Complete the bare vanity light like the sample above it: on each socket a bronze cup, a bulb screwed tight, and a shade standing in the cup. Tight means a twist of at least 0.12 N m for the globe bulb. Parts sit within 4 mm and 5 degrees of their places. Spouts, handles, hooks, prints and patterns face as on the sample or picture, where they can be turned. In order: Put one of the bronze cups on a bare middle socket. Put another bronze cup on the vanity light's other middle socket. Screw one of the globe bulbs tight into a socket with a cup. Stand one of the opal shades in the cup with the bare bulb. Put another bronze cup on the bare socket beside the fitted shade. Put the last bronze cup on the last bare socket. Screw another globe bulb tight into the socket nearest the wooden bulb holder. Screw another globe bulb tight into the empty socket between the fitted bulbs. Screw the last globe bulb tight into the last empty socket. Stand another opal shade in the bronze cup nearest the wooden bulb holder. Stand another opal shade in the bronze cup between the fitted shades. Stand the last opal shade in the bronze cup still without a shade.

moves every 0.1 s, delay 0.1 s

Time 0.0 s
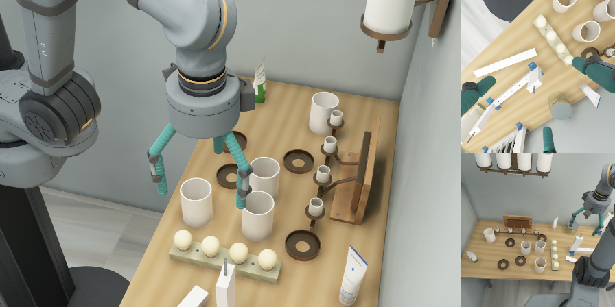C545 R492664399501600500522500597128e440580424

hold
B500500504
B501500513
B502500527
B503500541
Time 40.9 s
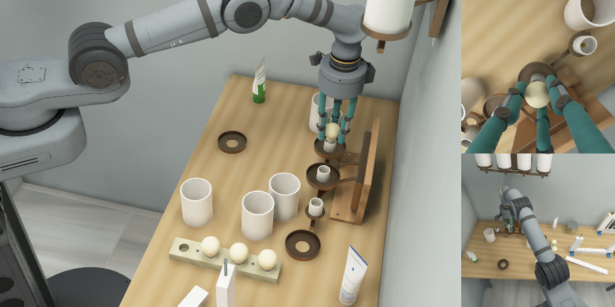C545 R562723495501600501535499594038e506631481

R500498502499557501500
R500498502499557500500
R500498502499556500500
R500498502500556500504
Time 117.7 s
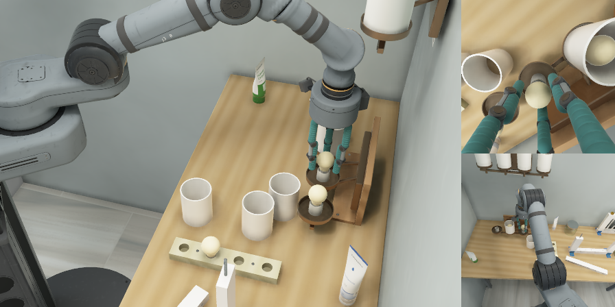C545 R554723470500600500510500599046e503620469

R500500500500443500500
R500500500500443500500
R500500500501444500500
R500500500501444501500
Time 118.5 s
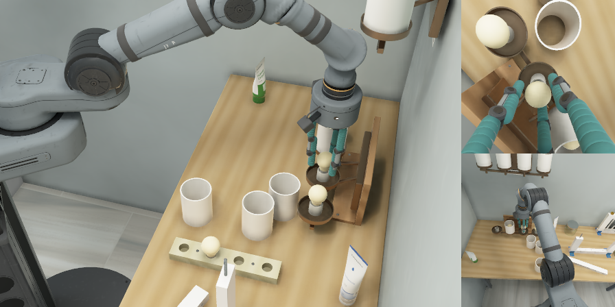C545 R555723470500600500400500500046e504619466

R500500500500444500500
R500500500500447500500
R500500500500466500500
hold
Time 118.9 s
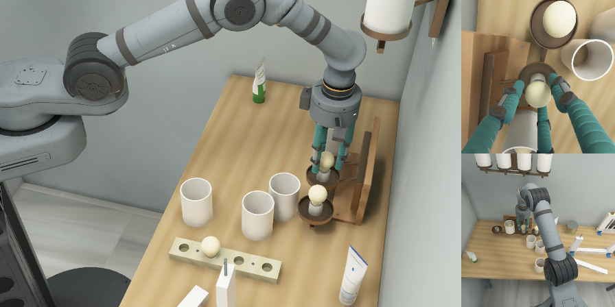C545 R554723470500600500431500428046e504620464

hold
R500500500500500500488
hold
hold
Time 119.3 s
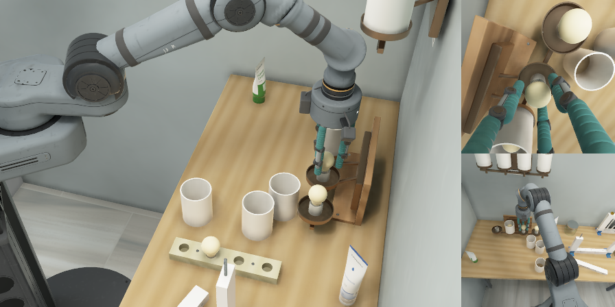C545 R554723470500600500440500420046e504620464

hold
R500500500500504500500
R500500500500524500500
R500500500500545500500
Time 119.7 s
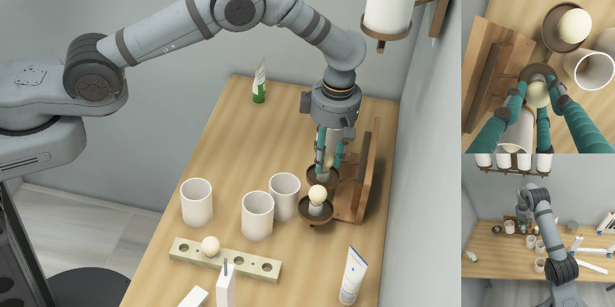C545 R554723470500600500438500421037e504620464

R500500500500554500500
R500500500500556500500
R500500500500557500500
R500500500499557500500
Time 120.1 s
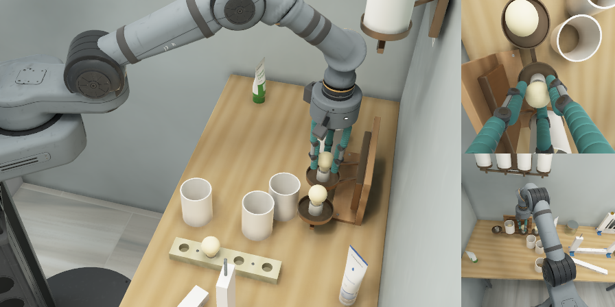C545 R554723470500600500402500483037e504619465

R500500500499556500500
R500500500499556500500
R500500500499556500500
R500500500499557500500
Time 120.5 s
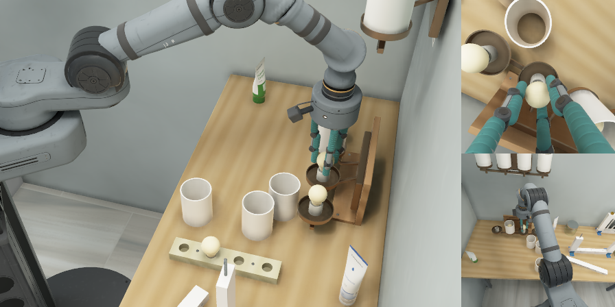C545 R555723470500600501421500561037e504619466

R500500500499557500500
R500500500499556500500
R500500500499556501500
R500500500499556501500
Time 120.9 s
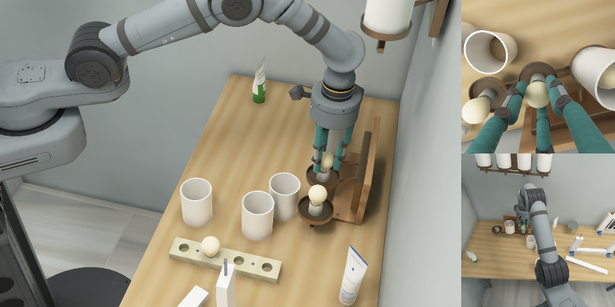C545 R555723470500600501493499600037e503620468

R500500500499557500500
R500500500499557500500
R500500500499556501500e497507508
R500500500499556501500
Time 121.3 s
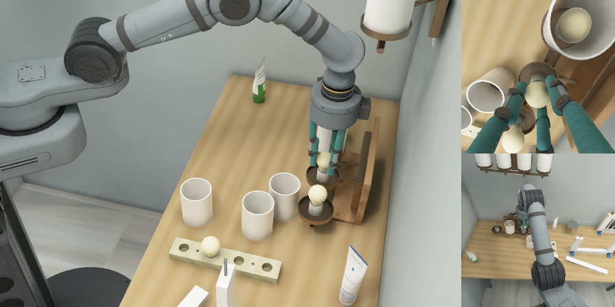C545 R555723470501600501570499572037e503620470

R500500500499556501500
R500500500499557501500
R500500500499557501500
R500500500499556501500
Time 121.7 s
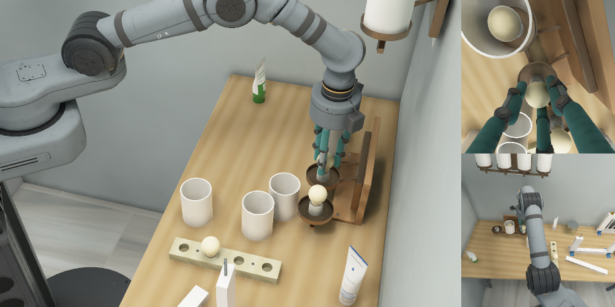C545 R555723470501600501600499496037e502623472

R500500500499556501500
R500500500499557501500
R500500500499556501500
R500500500500556501500
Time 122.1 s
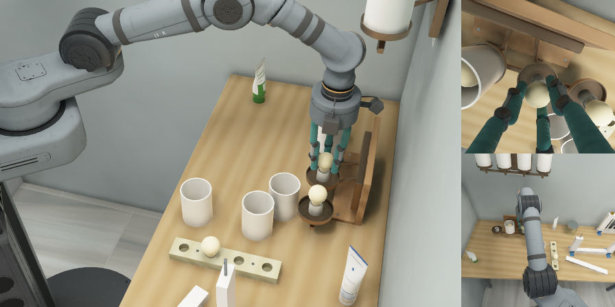C545 R555723470501600500564500423037e501625474

R500500500500556501500
R500500501499553501500
R500500501500533501500
R500500500500512501500
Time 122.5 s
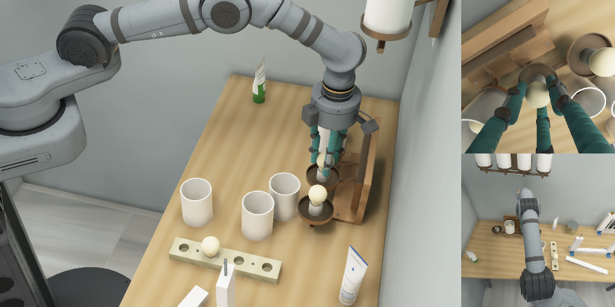C545 R555723470500600500488500401037e500628475

hold
hold
R500500500500500501510
R500500500500500501509
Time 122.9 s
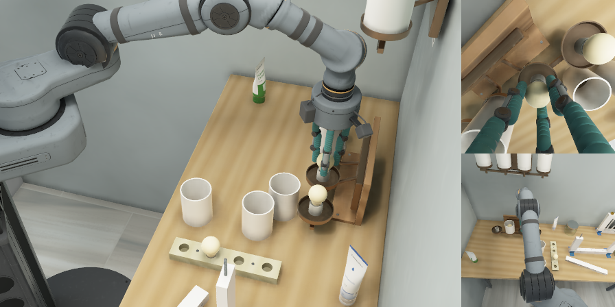C545 R555723470500600500477500403037e500628475

hold
hold
R499500500500497500500
R499500501500480500500
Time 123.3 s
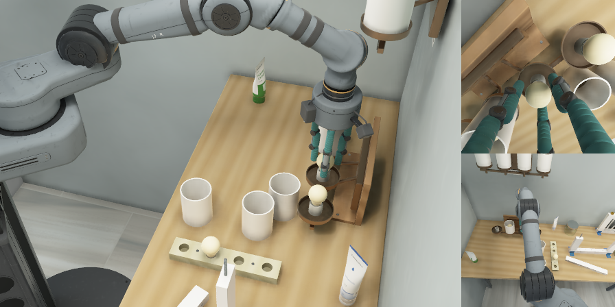C545 R555723470500600500477500403046e500629475

R500500501500462500500
R500500500500454500500
R500500499501453500500
R500500500501453500500
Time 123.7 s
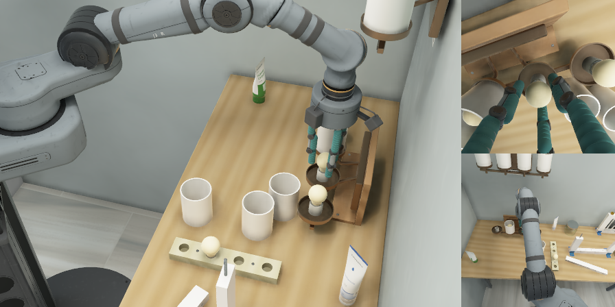C545 R555723470500600500523500403046e501627475

R500500500500452500500
R500500500500452500500
R500500500501453500500
R500500500501453500500
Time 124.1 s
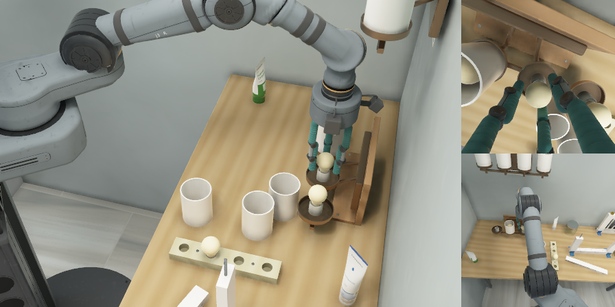C545 R554723470500600500581500441046e501625474

R500500499500452500500
R500500500500452500500
R500500500501456500500
R500500500501473500500
